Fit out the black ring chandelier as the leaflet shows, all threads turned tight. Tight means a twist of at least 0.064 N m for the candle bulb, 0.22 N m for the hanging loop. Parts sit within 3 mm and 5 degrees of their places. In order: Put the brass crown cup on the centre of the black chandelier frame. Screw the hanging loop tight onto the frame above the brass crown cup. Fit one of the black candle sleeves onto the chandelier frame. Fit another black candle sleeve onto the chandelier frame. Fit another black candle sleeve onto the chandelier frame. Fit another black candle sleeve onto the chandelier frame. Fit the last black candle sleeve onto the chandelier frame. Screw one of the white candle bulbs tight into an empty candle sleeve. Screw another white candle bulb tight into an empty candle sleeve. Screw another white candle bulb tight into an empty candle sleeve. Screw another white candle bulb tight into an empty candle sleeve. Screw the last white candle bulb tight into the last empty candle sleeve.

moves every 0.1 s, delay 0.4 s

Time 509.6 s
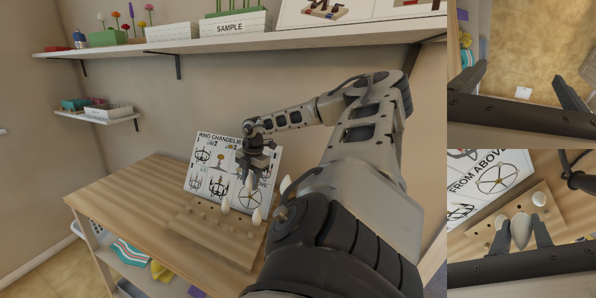C524 R531592386499600500576501435033e573512331 L415519257500600500453500412110e432478189 E438524

R556481511500461500500e510507492
R553484510500463499500
R542490508500468499500
R530497506500474500500
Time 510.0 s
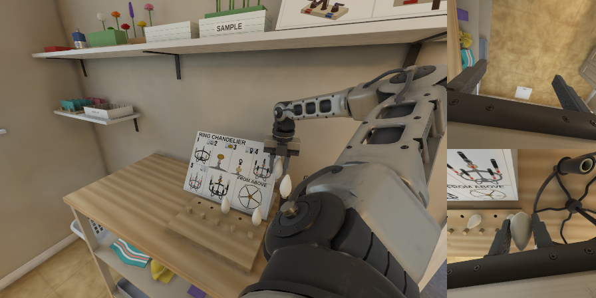C524 R556583391500600499599500489033e580513324 L415519257500600500453500412110e432478189 E438524

R518507504500481500500
R508514502501488499500
R503510501501494499500
R500503500
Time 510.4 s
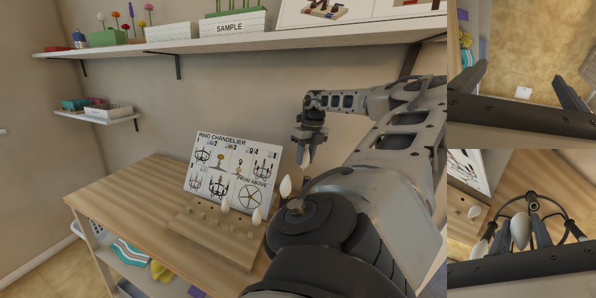C524 R577577395500600499592501539033e581516323 L415519257500600500453500412110e432478188 E438524

hold
R500500500
hold
hold
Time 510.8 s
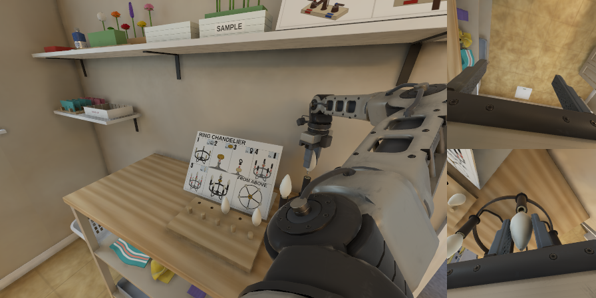C524 R580581395500600500585500553033e582518324 L415519257500600500453500412110e432478188 E438524

R500501500
R500503500
R500505500499500501500
R500506500
R500506500
R499506500
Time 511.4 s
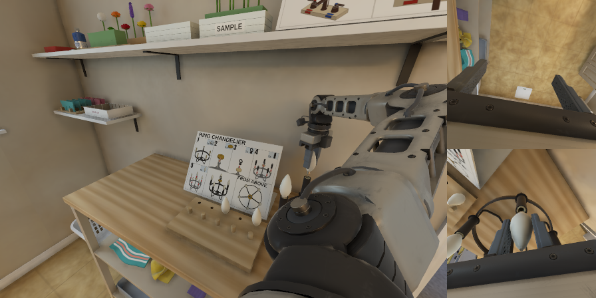C524 R580582395500600500585500553033e582518324 L415519257500600500453500412110e432478189 E438524

R499505500
R500505500
R500504500
R500502500
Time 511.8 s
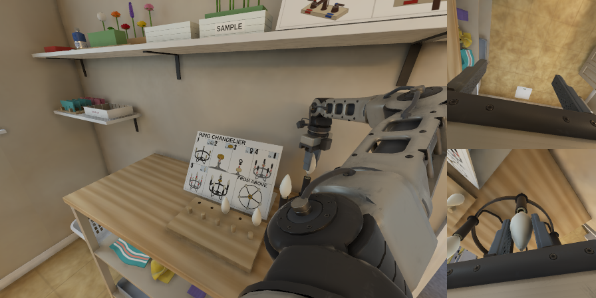C524 R580584395499600499585501553033e582519324 L415519257500600500453500412110e432478189 E438524

hold
hold
R500500500500502500500
R500500500500513500500
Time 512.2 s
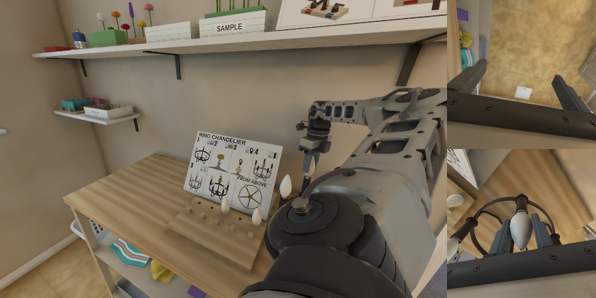C524 R580586395499600499585501553034e582520325 L415519257500600500453500412110e432478189 E438524

R500500500500526500500
R500500500500539500500e499498500
R500501500500549500500
R500501500500554500500
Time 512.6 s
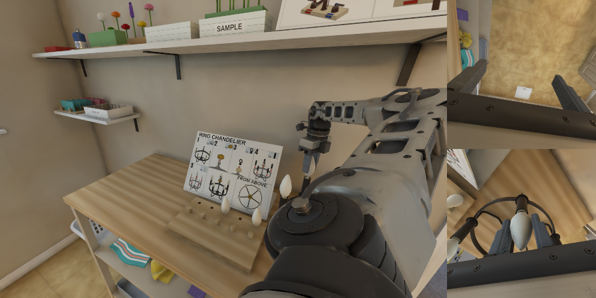C524 R580586395499600499587501550033e582519325 L415519257500600500453500412110e432478189 E438524

R501501500500555500500
R501501500500555500500
R500501500500555500500e497493501
R500501500500555500500
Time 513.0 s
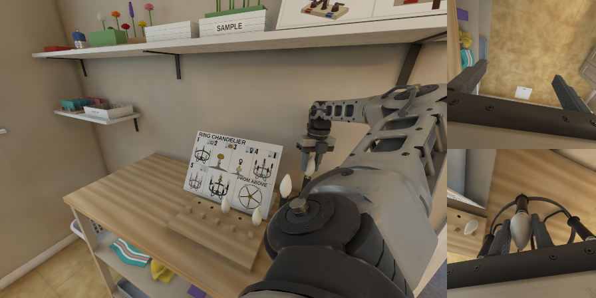C524 R580586395499600500599501488033e581517325 L415518257500600500453500412110e432478189 E438524

R500501500500554501500
R500501500500554500500
R500501500499555500500
R500501500500555501500e493493503
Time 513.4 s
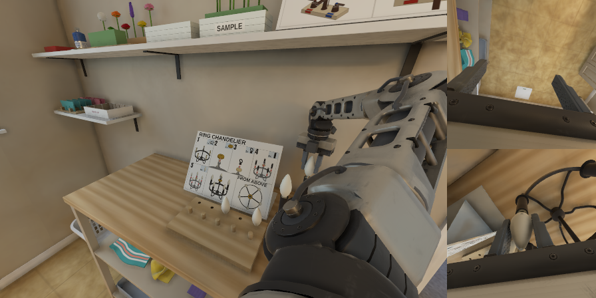C524 R581586395499600501557501418033e579513325 L415519257500600500453500412110e432478189 E438524

R500501500500555500500
R500501500500555500500
R500501500500553500500
R500501500500544500500e493495504
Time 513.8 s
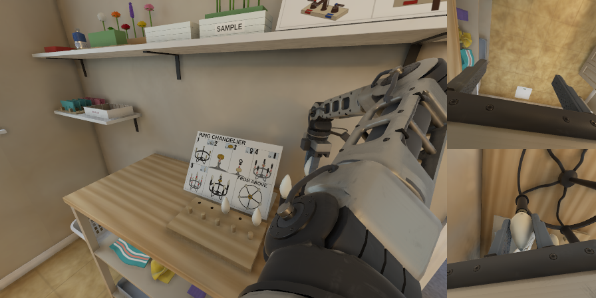C524 R581586395499600501477501403033e575509326 L415519257500600500453500412110e432478189 E438524

R500501500500533500500
R500501500500518500500
hold
hold
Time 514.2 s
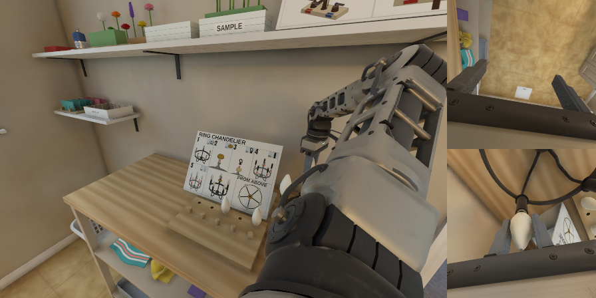C524 R581586395501600501414501450033e571505328 L415519257500600500453500412110e432478189 E438524

R500501500500500500510
hold
R500500500
hold
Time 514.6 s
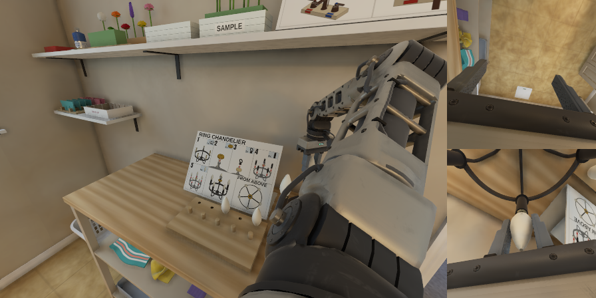C524 R581586395501600501404501471033e570504328 L415519257500600500453500412110e432478189 E438524

R500499500500497500500
R500500500499487501500
R500500501499474501500
R500499501500461500500
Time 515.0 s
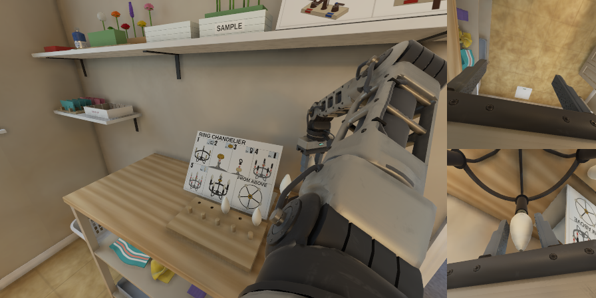C524 R580586395501600501404501471043e570504328 L415519257500600500453500412110e432478189 E438524

R500499500500451500500
R500499500500447500500
R500500501500446500500e510510496
R500500500500446499500
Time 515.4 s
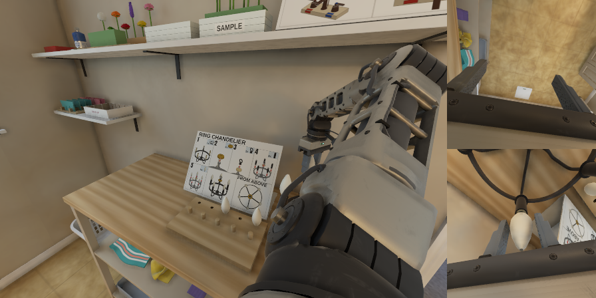C524 R580586395500600501422500438043e572506328 L415519257500600500453500412110e432478189 E438524

R500500500500446500500
R500500500500446500500
R500501500500446500500e508511497
R499500500500446500500
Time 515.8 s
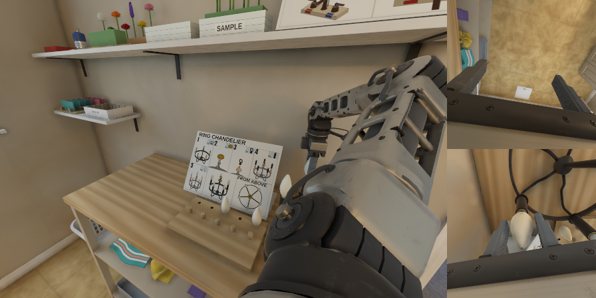C524 R580586395500600500492500400043e576510326 L415519257500600500453500412110e432478189 E438524

R500500500500447500500
R500500500501447500500
R500500500501446500500
R500500500500446499500
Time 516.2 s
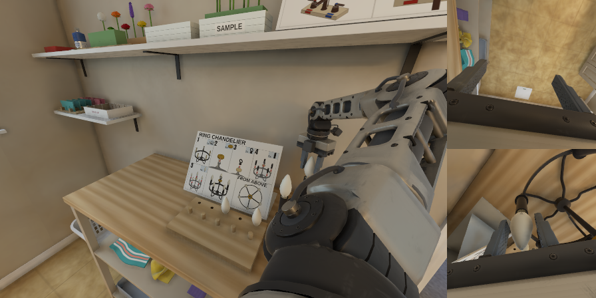C524 R580586395499600500568500427043e579514325 L415519257500600500453500412110e432478189 E438524

R500500500500446499500e505510499
R500500500500446500500
R500500500500446500500
R500500500500446500500
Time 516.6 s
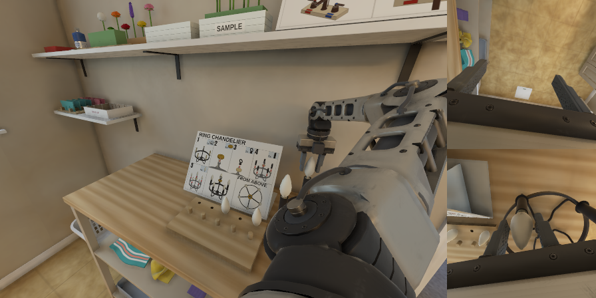C524 R580586395500600500600500501043e581517324 L415519257500600500453500412110e432478189 E438524

R500500500500446500500
R500500500500446500500
R500500500500446500500e503508499
R500500500500446500500
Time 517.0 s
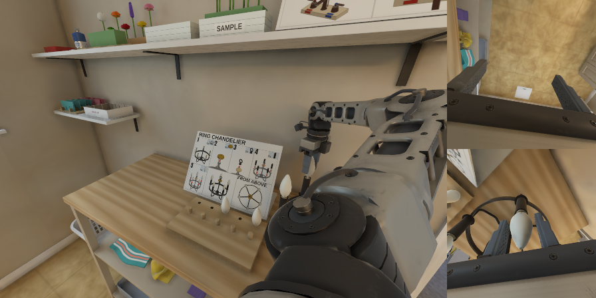C524 R580586395500600500567500574043e583520324 L415519257500600500453500412110e432478189 E438524

R500500500500446500500
R500500500500446500500
R500500500500448500500
R500501500500456500500e502507499
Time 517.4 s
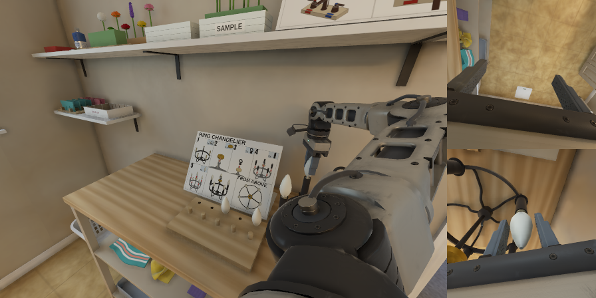C524 R580586395500600500491500600043e584523323 L415519257500600500453500412110e432478189 E438524

R500500500500467500487
R500500500500482500500
hold
hold
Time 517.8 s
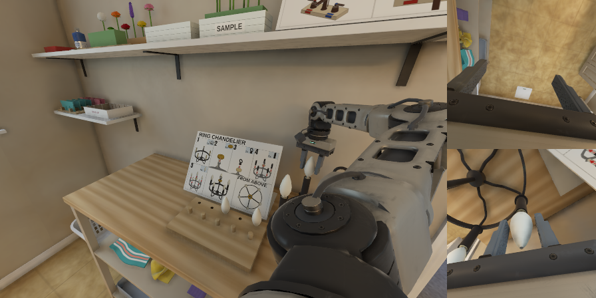C524 R580586395500600500424499565043e585526323 L415519257500600500453500412110e432478189 E438524

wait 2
R500500500500513500500
R500500500500527500500
R500500500500540500500
R500500500500549500500
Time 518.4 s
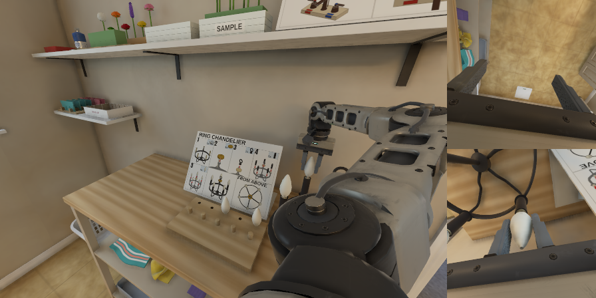C524 R580586395499600500415499553033e585526323 L415519257500600500453500412110e432478189 E438524

R500500500500553500500e499497501
R500500500500554500500
R500500500500554500500
R500500500500554500500
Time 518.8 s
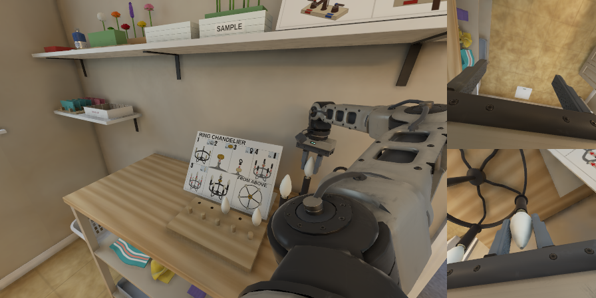C524 R580586395500600500448500586033e584524323 L415519257500600500453500412110e432478188 E438524

R500500500500554500500
R500500500499554500500e497496502
R500500500500554500500
R500501500500554500500
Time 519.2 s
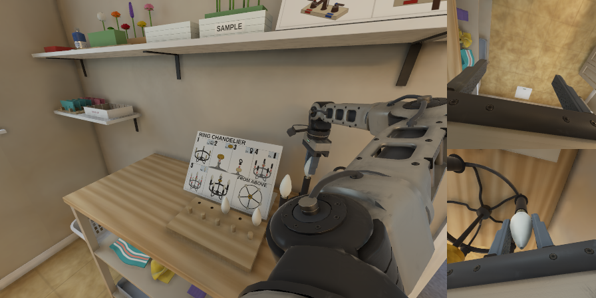C524 R580586395500600501528499596033e583521323 L415519257500600500453500412110e432478189 E438524

R500501501500554501500
R500501501500554500500e497495501
R500501501500554500500
R500501500500554500500
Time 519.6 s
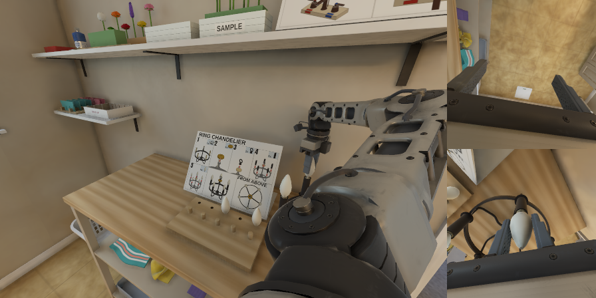C524 R580586395500600500589500545033e582519324 L415519257500600500453500412110e432478189 E438524

R500501500500554500500
R500501500500554500500e496494502
R500501501500554500500
R500501500500554500500
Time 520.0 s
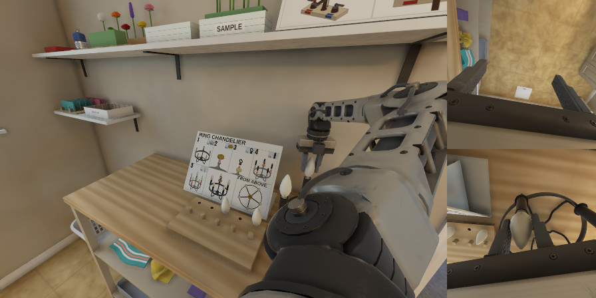C524 R580586395500600500593500464033e580516325 L415519257500600500453500412110e432478189 E438524

R500501500500554500500
R500501500500554500500
R500501500500554500500e494494503
R500501500500554500500
